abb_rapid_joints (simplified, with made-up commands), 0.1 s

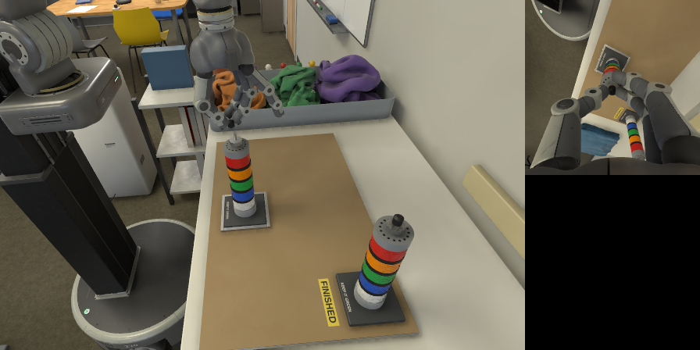R joints 17 16 -10 112 -13 61 -65, 491 -207 303, 0 0 -100, 94 34 0, 10, tips 0 -18 176, 30 7 176, 0 15 179, -30 100 174. Torso joints 844. Base. Camera 520 -766 626, 4 75 -67, 99 -10 -5
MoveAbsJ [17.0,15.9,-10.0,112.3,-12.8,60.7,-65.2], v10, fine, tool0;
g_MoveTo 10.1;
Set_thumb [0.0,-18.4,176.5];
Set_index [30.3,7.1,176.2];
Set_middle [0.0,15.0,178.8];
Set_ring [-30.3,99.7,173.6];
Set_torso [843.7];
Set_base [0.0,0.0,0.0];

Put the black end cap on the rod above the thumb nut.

MoveAbsJ [18.3,17.5,-9.8,111.4,-12.3,59.9,-68.8], v150, fine, tool0;
g_MoveTo 0.0;
Set_thumb [0.0,-12.8,174.3];
Set_index [30.3,7.2,176.1];
Set_middle [0.0,6.5,175.9];
Set_ring [-30.3,98.7,173.6];
Set_base [-0.1,0.0,0.0];
